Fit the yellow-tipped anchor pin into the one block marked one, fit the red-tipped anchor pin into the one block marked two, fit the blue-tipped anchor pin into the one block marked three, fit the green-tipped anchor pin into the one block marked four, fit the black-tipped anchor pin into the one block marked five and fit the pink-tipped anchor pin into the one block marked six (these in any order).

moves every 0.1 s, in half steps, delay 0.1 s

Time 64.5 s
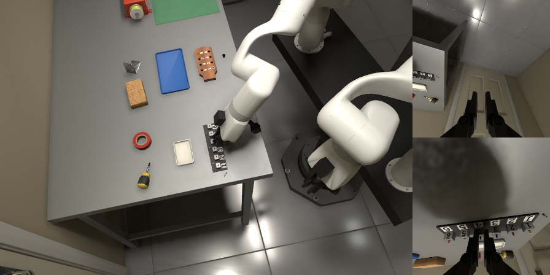C563 R488752377456589490504491400008e569662466 L550717322464591478552500415013e633651375

R500484491475528484500
R504486484477528483500
R504486484477528483500
R504486482475528484500
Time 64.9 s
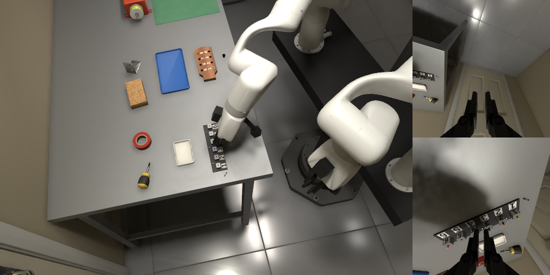C563 R489749375463591483482475405008e568661468 L550717322464591478552500415013e633651375

R504488482475528484500
R504490479475528484500
R505492476475528484500
R506492478477528483500
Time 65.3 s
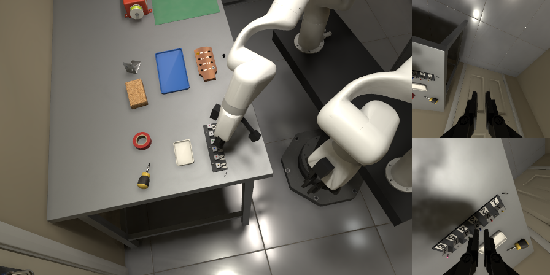C563 R490746371469591474460462416008e567661469 L550717322464591478552500415013e633651375

R506492478477528483500
R505494476475528484500
R507496475475528484500
R506500478476528486500
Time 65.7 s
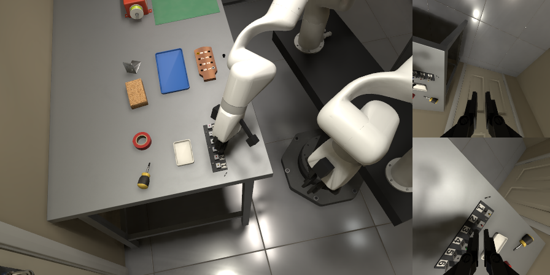C563 R491744366473589464440455434008e566661469 L550717322464591478552500415013e633651375

R505496476476528486500
R507500475475528484500
R507500475475528484500
R504502479475528484500
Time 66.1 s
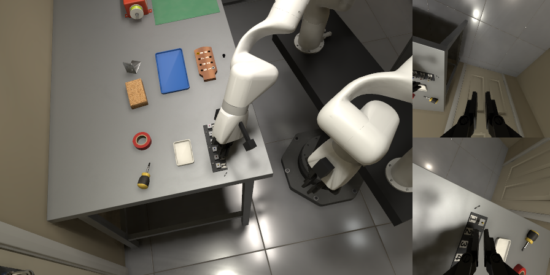C563 R492744361475585454424453455008e565662468 L550717322464591478552500415013e633651375

R505502476475528484500e503506489
R506504478475528484500
R506506478475528484500
R502506483476530486500
